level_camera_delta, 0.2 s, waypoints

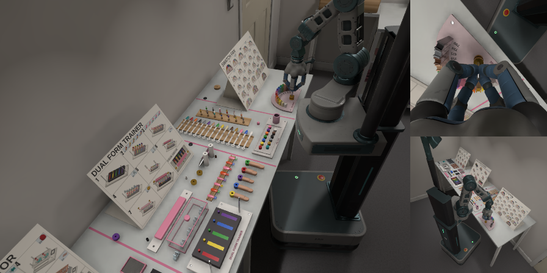R 390 858 1258, 0 100 0, -43 0 -90, 0, tips 0 -10 157, 10 0 157, 0 9 157, -10 0 157. Base. Camera 1721, -7 68 73, 99 10 0

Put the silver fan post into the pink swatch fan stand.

R499499499500513500500t500510494i487498492m501486491r510498494 B500500499
